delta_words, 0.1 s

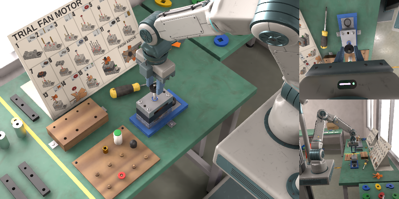R 19 961 808, 0 100 -1, 68 -1 -73, 31. Base. Camera 1117, 0 78 62, 100 0 0

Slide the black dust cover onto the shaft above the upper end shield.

R down 28 tipaway 0 close 31 B500500500
